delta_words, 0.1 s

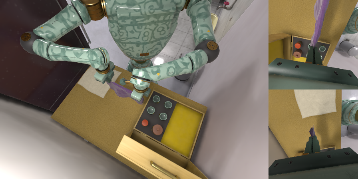R -161 640 321, 0 100 0, 47 0 88, 2. L 18 643 225, 1 100 -1, 48 0 88, 2. Base. Camera 880, -2 93 38, 100 2 0

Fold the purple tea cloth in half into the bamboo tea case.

R right 0 tipaway 0 open 2 L right 0 tipaway 0 open 3 B503502513
